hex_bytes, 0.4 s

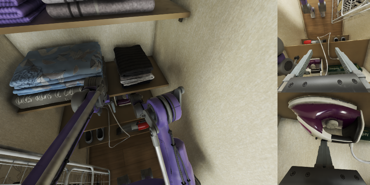R -97 739 631, -31 54 78, -93 0 -37, 0. L -193 590 336, 0 100 0, -97 0 -24, 80. Camera 1565, 0 77 64, 100 0 0

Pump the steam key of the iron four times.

7837FF7A9800800800FFF800800800800800800000
